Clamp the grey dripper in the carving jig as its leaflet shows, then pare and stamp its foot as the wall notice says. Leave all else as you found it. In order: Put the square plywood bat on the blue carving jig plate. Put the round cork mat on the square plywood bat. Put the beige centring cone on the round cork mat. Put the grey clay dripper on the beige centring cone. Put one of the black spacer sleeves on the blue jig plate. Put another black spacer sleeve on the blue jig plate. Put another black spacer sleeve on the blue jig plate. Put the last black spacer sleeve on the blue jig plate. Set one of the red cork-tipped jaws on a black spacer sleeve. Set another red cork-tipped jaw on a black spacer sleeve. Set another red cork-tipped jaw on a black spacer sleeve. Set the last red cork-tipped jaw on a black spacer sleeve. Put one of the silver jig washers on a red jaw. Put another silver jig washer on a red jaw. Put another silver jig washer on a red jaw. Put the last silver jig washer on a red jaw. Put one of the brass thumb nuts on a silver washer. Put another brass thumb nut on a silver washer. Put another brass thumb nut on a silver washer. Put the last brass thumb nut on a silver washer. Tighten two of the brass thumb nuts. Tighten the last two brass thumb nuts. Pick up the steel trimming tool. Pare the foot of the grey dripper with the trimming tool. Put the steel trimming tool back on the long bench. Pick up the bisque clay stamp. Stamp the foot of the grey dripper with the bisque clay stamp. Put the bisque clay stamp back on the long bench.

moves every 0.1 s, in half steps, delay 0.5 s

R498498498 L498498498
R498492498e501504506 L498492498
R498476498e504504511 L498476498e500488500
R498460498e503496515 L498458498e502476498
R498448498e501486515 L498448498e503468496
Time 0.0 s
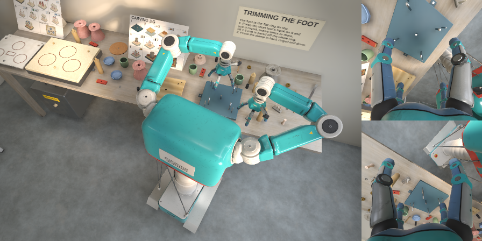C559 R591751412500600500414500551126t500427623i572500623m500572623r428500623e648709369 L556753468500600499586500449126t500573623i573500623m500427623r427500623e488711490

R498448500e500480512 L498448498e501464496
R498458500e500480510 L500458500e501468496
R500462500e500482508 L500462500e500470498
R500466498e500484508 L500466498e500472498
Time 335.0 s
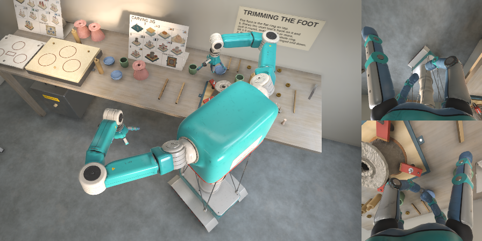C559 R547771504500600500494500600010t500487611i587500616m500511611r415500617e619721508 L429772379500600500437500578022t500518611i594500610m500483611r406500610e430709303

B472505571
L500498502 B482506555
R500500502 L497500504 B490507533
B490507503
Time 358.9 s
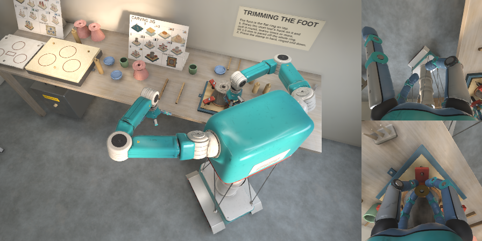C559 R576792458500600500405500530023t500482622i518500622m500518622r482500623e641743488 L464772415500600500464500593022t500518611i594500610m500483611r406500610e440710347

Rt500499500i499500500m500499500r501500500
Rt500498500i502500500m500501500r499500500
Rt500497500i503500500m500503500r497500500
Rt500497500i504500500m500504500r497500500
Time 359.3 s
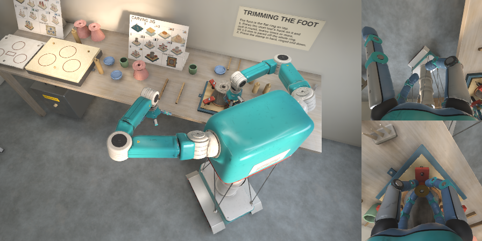C559 R576793458501600500405500530023t500482622i518500622m500518622r482500623e641743488 L464772415500600500464500593022t500518611i594500610m500483611r406500610e440710347

Rt500496500i505500500m500505500r495500500
Rt500496500
hold
Rr498500500
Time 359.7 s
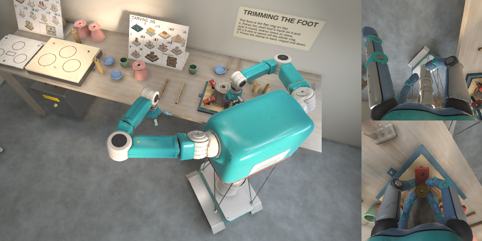C559 R576792458500600500405500530026t500480623i520500623m500520623r480500623e641743488 L464772415500600500464500593022t500518611i594500610m500483611r406500610e440710347

Rm500501500
hold
hold
hold
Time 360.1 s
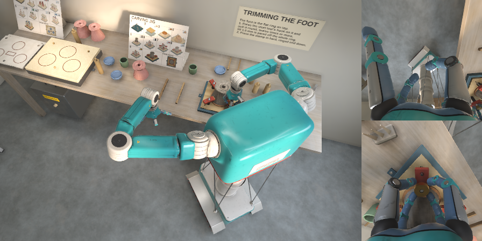C559 R576792458500600500405500530034t500476623i524500623m500524623r476500623e641743488 L464772415500600500464500593022t500518611i594500610m500483611r406500610e440710347

hold
hold
R500500500
hold
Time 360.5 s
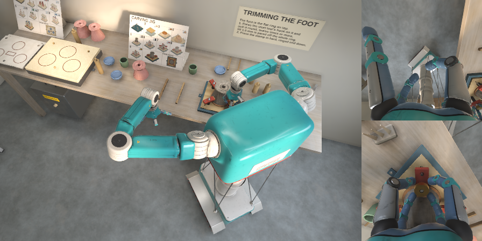C559 R576792458500600500405500530037t500475623i525500623m500525623r475500623e641743488 L464772415500600500464500593022t500518611i594500610m500483611r406500610e440710347

hold
hold
R503474495t500496500i504500500m500503500r497500500
R506446493
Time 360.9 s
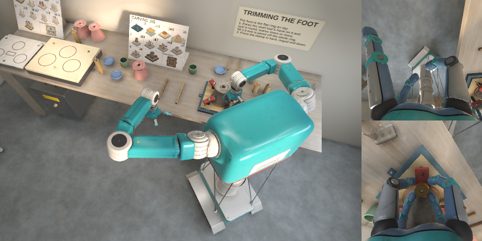C559 R576792458500600500405500530037t500475623i525500623m500526623r475500623e641743488 L464772415500600500464500593022t500518611i594500610m500483611r406500610e440710347

R507416493
R519404496500498500500
R555422511500494500500
R594452529500488500500
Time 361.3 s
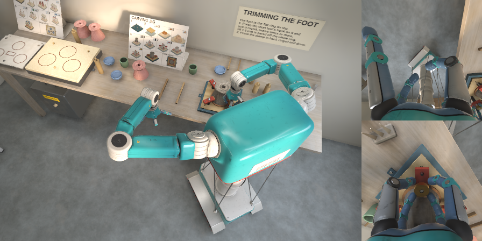C559 R576792458501600500405501530037t500475623i525500623m500526623r474500623e641742489 L464772415500600500464500593022t500518611i594500610m500483611r406500610e440710347

R615478537500486500500
R618492540500484500500
R618498540500484498500
R618498540500484498500
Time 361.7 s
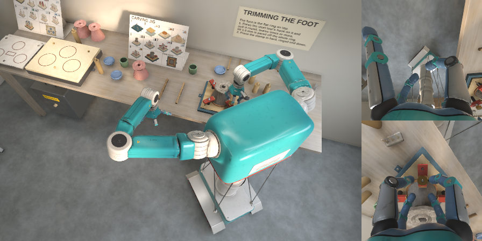C559 R579775457500600500404500529044t500471623i529500623m500528623r472500623e645732490 L464772415500600500464500593022t500518611i594500610m500483611r406500610e440710347

R618498540500484498500
R618498542500484500500
R618498542500484500500
R618498542500484498500
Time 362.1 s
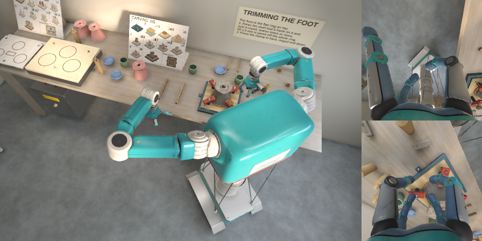C559 R600771465499600500402499520044t500471623i529500623m500528623r472500623e668728487 L464772415500600500464500593022t500518611i594500610m500483611r406500610e440710347

R616500540500484498500
R614506541500486500500
R603526537500488500500
R584550529502488498500
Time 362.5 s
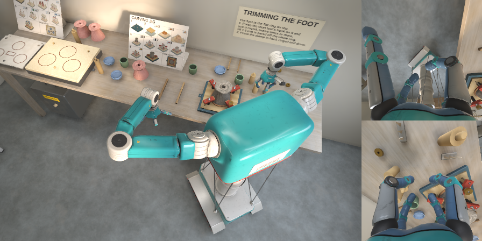C559 R625771474499600500400500508044t500471623i529500623m500528623r472500623e698718469 L464772415500600500464500593022t500518611i594500610m500483611r406500610e440710347

R553572519
R529584510500496500500
R511588504
R502584500
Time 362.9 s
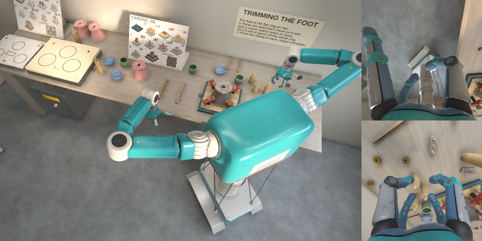C559 R650772483499600499400499498044t500471623i529500623m500528623r472500623e710699446 L464772415500600500464500593022t500518611i594500610m500483611r406500610e440710347

R498570498
R498554498
R500528500
hold
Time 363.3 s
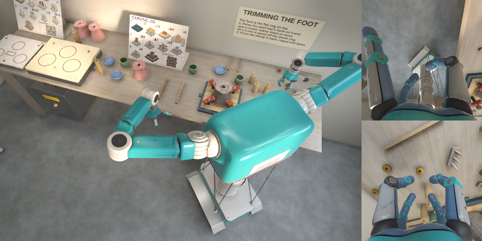C559 R663787487500600500400500492044t500471623i529500623m500528623r472500623e711699444 L464772415500600500464500593022t500518611i594500610m500483611r406500610e440710347

hold
hold
R500510502
R499524506
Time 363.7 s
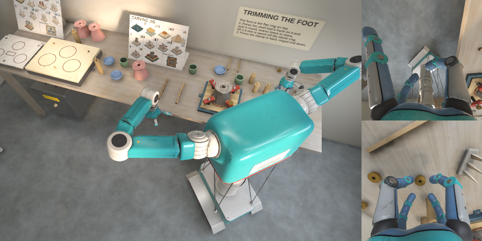C559 R664803487500600500400500492044t500471623i529500623m500528623r472500623e711709450 L464772415500600500464500593022t500518611i594500610m500483611r406500610e440710347

R499528506
R499526504
R502522500
R500520498
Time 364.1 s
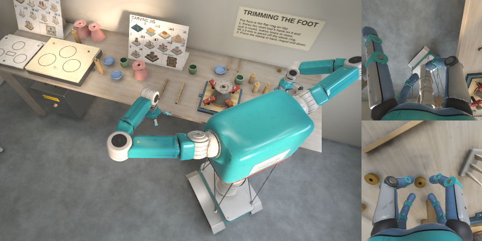C559 R664805488500600500400500492044t500471623i529500623m500528623r472500623e711711450 L464772415500600500464500593022t500518611i594500610m500483611r406500610e440710347

R500512500
hold
hold
hold
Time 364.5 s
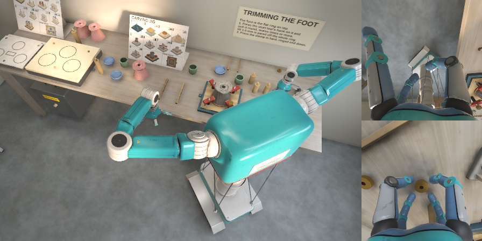C559 R664810489500600500400500492044t500471623i529500623m500528623r472500623e711715452 L464772415500600500464500593022t500518611i594500610m500483611r406500610e440710347

Rt500507500i493500500m500492500r508500500
Rt500511500i489500500m500489500r511500500
Rt500511500m500488500r512500500
Rt500508500i491500500m500492500r508500500
R501500496t500503498i495500497m500494497r506500497
Rt500506496i489500495m500489494r510500495
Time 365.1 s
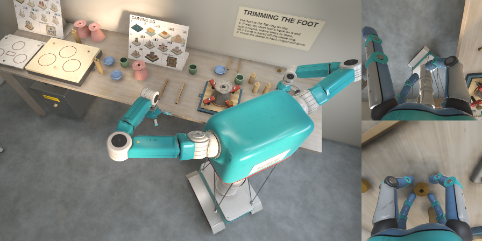C559 R664813489500600500400500492044t500471623i529500623m500528623r472500623e711717453 L464772415500600500464500593022t500518611i594500610m500483611r406500610e440710347

Rt500509494i486500492m500484491r514500492
Rm500486493r513500494
Rr512500494
Rt500508496i487500494
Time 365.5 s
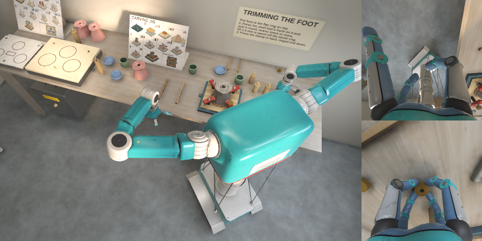C559 R664812489500600500400500492025t500481623i520500623m500519624r481500624e711717453 L464772415500600500464500593022t500518611i594500610m500483611r406500610e440710347

hold
hold
R500478500
R502456500
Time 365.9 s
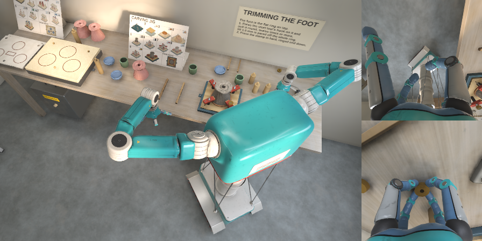C559 R664813489500600500400500492023t500482622i519500622m500518622r483500622e711718453 L464772415500600500464500593022t500518611i594500610m500483611r406500610e440710347

R502428500
R500410498500498500500
R500394498
R496386499500498500500
R478388500500490500500
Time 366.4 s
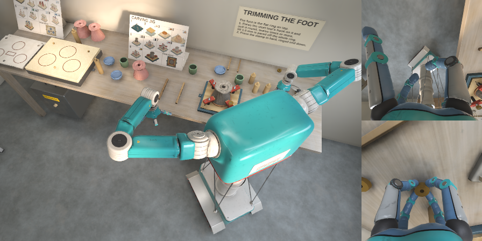C559 R664810489500600500400500492023t500482622i519500622m500518622r483500622e711717452 L464772415500600500464500593022t500518611i594500610m500483611r406500610e440710347

R453400499500478500500
R422428501500466500500
R400458502500456500500e483572576
R387482504500450500500e461586600
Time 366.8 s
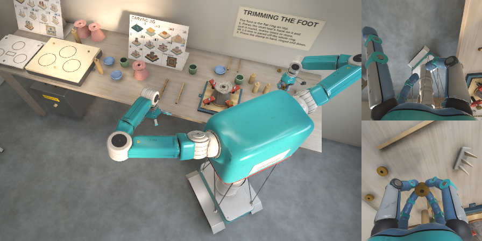C559 R663787489500600500400500491023t500482622i519500622m500518622r483500622e711700445 L464772415500600500464500593022t500518611i594500610m500483611r406500610e440710347

R381492503500448500500
R382498501500448500500
R382498499502448500500
R384498499502448500500
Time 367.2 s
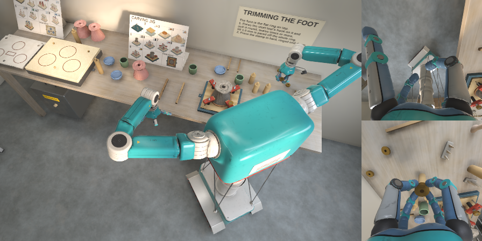C559 R651772489500600500404500472023t500482622i519500622m500518622r483500622e710700447 L464771415500600500464500593022t500518611i594500610m500483611r406500610e440710347

R382498501500448500500i487499494m501487493r512499494
R384500501500448500500i487499494m501487493r512499494
R388506500502450500500i487499494m501487494
R404522499502458502500i487499494m502487494r511499495
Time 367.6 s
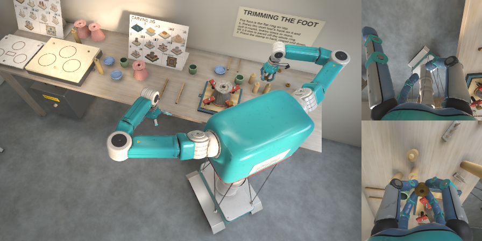C559 R623771489500600500425500434023t500482622i519500622m500518622r483500622e693722473 L464772415499600500464500593022t500518611i594500610m500483611r406500610e440709347

R425538499500466502500i487499494m502487494r511499495
R457544500500480502500i487499494m502487494r511499495
R484542499i487499494m502487494r511499495
R498524498i487499494m502487494r511499495
